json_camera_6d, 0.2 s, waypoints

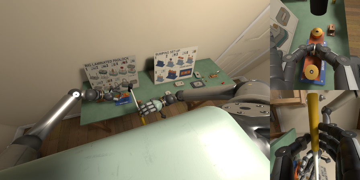R 40 147 577, -90 36 -26, 5 -52 -86, 12, tips 0 -16 145, 23 14 146, 0 13 147, -23 13 146. L -109 38 726, 78 3 63, 32 84 -44, 0, tips 0 7 144, 23 -88 141, 0 -6 145, -23 -79 145. Base. Head -16 58. Camera 1600, 0 -52 -85
{"right": {"position": [0.040, 0.147, 0.577], "rotation": [0.441, 0.779, -0.446, 0.045, -0.515, -0.856], "gripper": 0.012, "thumb": [0.000, -0.016, 0.145], "index": [0.023, 0.014, 0.146], "middle": [0.000, 0.013, 0.147], "ring": [-0.023, 0.013, 0.146]}, "left": {"position": [-0.109, 0.038, 0.726], "rotation": [0.540, -0.544, -0.642, 0.324, 0.838, -0.438], "gripper": 0.000, "thumb": [0.000, 0.007, 0.144], "index": [0.023, -0.088, 0.141], "middle": [0.000, -0.006, 0.145], "ring": [-0.023, -0.079, 0.145]}, "base": [0.000, 0.000, 0.000], "head": [-0.286, 1.021]}

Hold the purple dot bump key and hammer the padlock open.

{"right": {"position": [0.039, 0.146, 0.577], "rotation": [0.441, 0.781, -0.441, 0.047, -0.511, -0.858], "gripper": 0.000, "thumb": [0.000, 0.005, 0.135], "index": [0.023, 0.004, 0.143], "middle": [0.000, -0.001, 0.141], "ring": [-0.023, 0.002, 0.142]}, "left": {"position": [-0.111, 0.041, 0.730], "rotation": [0.543, -0.546, -0.638, 0.325, 0.837, -0.440], "gripper": 0.000, "thumb": [0.000, -0.012, 0.133], "index": [0.023, -0.090, 0.139], "middle": [0.000, 0.025, 0.126], "ring": [-0.023, -0.079, 0.145]}, "base": [0.000, 0.000, 0.000], "head": [-0.284, 1.019]}
